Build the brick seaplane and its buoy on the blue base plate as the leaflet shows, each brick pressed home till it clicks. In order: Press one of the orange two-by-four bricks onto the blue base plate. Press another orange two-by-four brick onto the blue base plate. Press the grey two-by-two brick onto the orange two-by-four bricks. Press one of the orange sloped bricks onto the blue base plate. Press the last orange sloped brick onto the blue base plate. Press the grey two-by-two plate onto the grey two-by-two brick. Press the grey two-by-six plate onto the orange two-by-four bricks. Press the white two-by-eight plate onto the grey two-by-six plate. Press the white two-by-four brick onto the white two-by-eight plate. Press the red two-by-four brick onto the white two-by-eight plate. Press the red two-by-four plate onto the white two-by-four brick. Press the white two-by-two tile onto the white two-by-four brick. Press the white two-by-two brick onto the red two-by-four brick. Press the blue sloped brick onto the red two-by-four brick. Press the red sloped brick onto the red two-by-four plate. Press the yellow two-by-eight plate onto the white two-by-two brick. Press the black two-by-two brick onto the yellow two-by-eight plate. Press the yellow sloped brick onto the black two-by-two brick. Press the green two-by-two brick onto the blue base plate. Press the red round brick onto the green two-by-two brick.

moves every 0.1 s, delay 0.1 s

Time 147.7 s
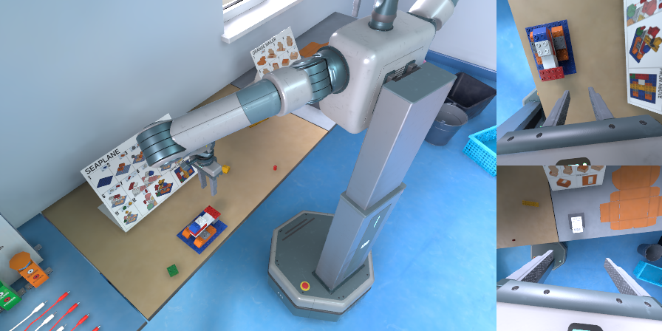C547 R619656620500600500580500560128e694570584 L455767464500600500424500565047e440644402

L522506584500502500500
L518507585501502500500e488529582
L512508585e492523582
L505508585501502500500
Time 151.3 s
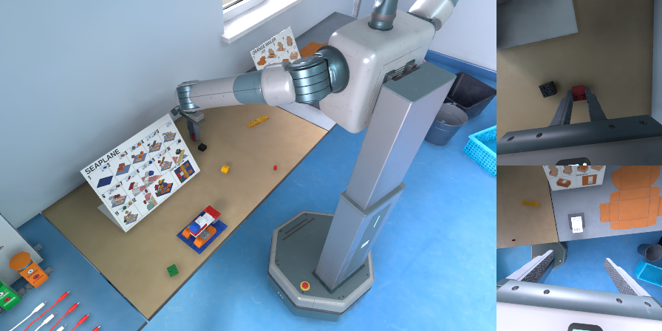C547 R620656620500600499580501560128e695570584 L427786559499600500425499566030e445672489

L552470449
L554474438500499499500
L552478430e481481443
L545481422
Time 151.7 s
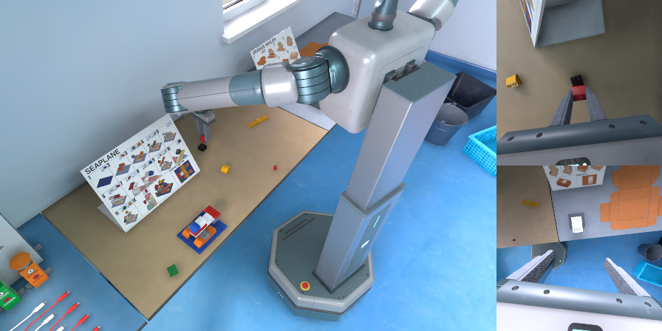C547 R620656620500600499580501560128e695570584 L442776545498600501425498566030e436664472

L538483417499499498500
L529486413
L521487411499499499500
L514489409e500482424
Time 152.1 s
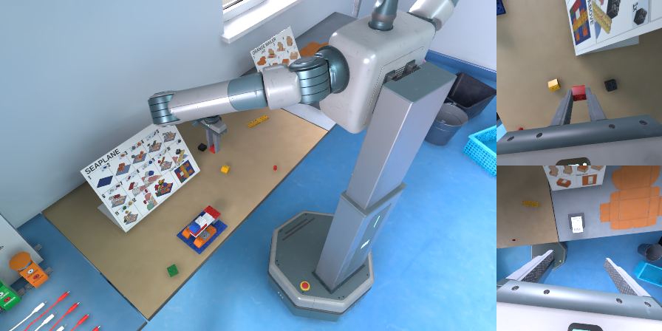C547 R620656620500600499580501560128e695570584 L455771520499600501424499565030e432659451

L508491408499499499500e505480422
L503493408e510478422
L500494408500499499500e515474421
L498495409500499500500
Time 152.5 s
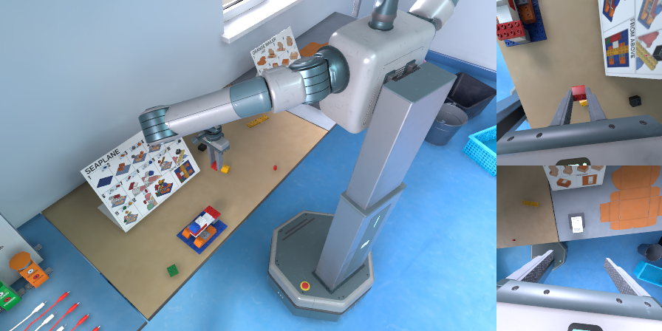C547 R619656620500600499580501560128e695570584 L459768491499600500423499564030e433653425

L497497409
L498500409500499500500
L499503413
L500507426499499500500
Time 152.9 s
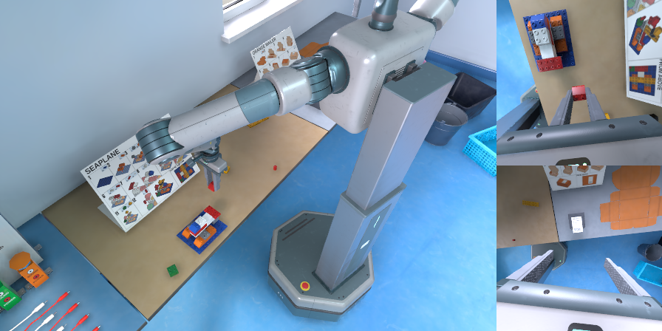C547 R619656620500600500580500560128e695570584 L458767462499600501423499564030e441643400

L501509444499499500500
L501508466
hold
hold
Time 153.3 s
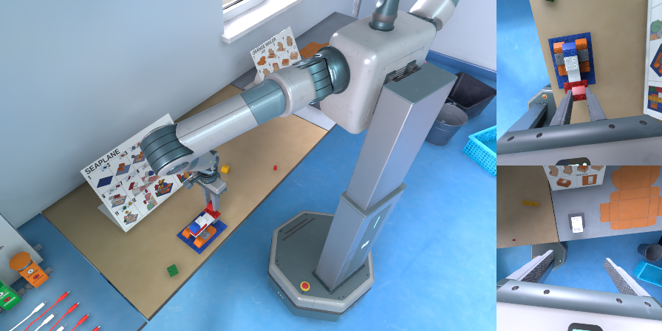C547 R619656619500600500580500560128e694570584 L459770441500600500422500563030e447637388

hold
hold
L501500498
L501502499
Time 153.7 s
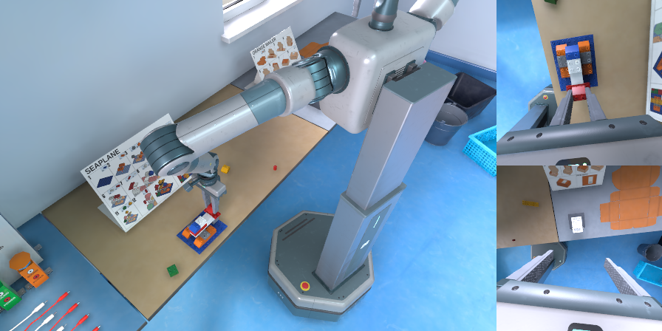C547 R619656620500600500580500560128e694570584 L459770440500600500422500563030e448637388

L501505499
L502505500
L502503501
L500501501
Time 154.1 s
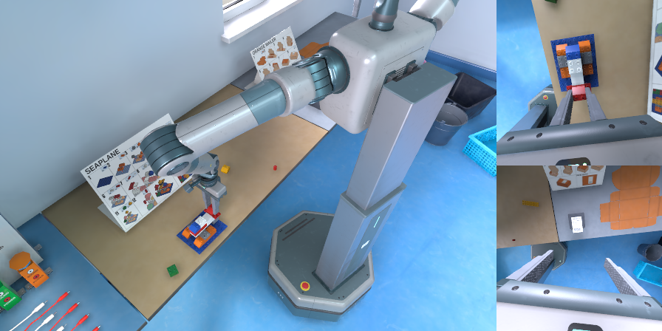C547 R619656620500600500580500560128e694570584 L459771440500600500422500563030e447638388

L499500500
L499500498
L499500497
L501500497
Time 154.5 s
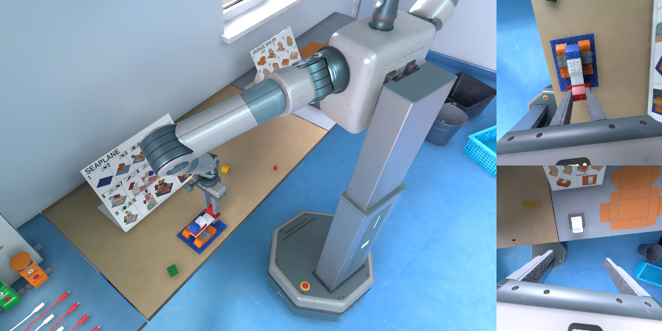C547 R619656620500600500580500560128e694570584 L459772440500600500422500563030e447638389

L503500498
L503500500
L502501502
L501505501
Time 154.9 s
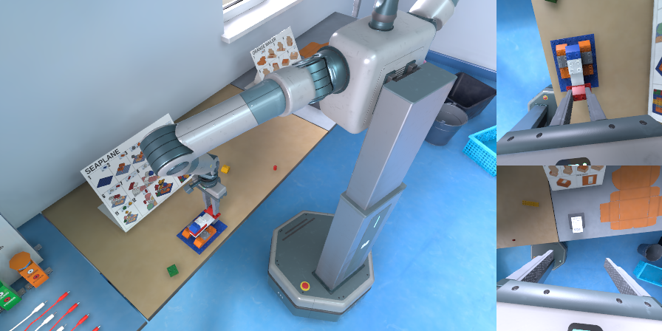C547 R619656620500600500580500560128e694570584 L459772440499600500422500563030e447638389

L500509500
L500509500
hold
hold
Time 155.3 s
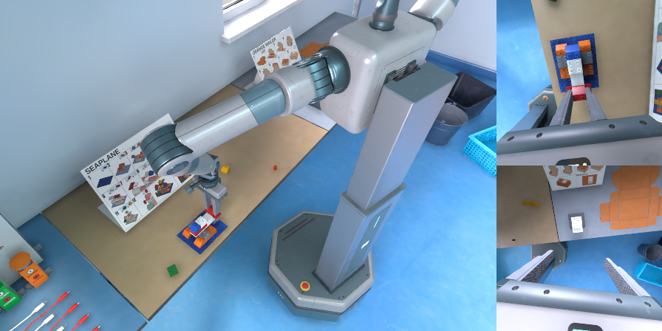C547 R620656620500600500580500560128e694570584 L459773440499600500422500563030e447638389

hold
L501503500
L501500499
L501499499
L501499499501500500511
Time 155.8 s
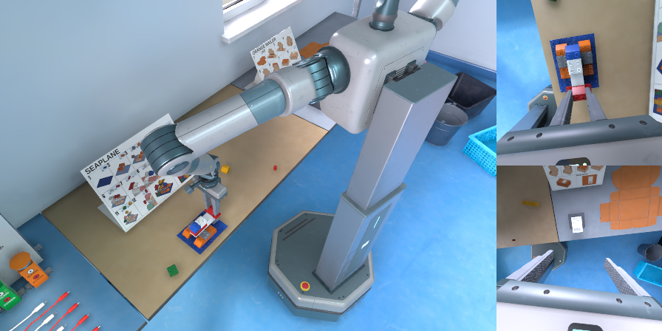C547 R619656620500600500580500560128e694570584 L459773440500600500422500563030e447638389

hold
hold
hold
L501497499
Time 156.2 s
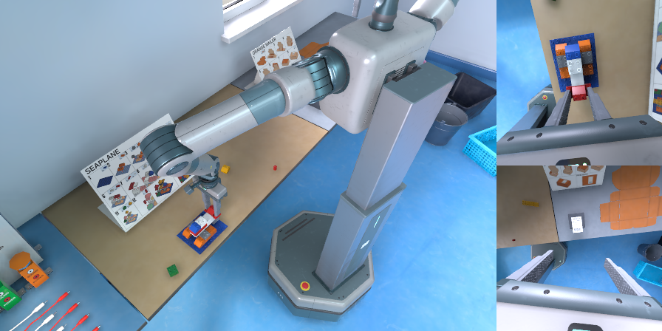C547 R619656620500600500580500560128e694570584 L459773440500600501422499563041e447638389

L501488500
L501478503499500500500
L506476519
L512480538500502500500
